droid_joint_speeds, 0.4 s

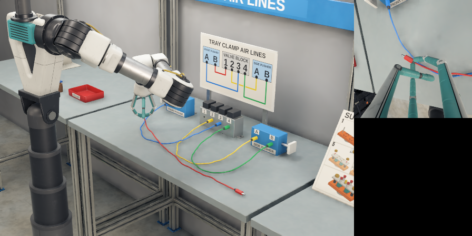R joints 50 40 -67 105 -126 68 16, 518 -26 67, 31 29 -91, -66 -62 -42, 35, tips 0 53 154, 8 3 197, -9 5 198. Torso joints 492. Base. Camera -1097 -1633 980, 70 61 -38, 66 -75 0

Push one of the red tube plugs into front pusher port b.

[0.04, -0.22, 0.10, -0.20, -0.29, 0.25, 0.65, 0.89, 0.000, 0.000, 0.000, 0.000, 0.000, 0.000, 0.000, 0.000, 0.000, 0.000, 0.000, 0.000, 0.000]
